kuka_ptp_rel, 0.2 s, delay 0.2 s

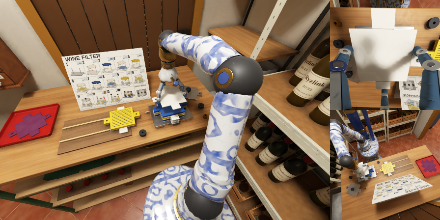R joints 40 27 52 85 -21 82 -50, 516 -32 141, -5 -2 -100, 46 89 -4, 142, tips 0 -84 146, 67 36 147, -69 38 146. Torso joints 420. Base. Camera 16 129 593, 65 -18 -74, -27 -96 0

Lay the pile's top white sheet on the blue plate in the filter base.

PTP_REL {A1 -0.10, A2 0.23, A3 -0.17, A4 0.49, A5 -0.17, A6 -0.65, A7 0.16}
GRIP(128.0)
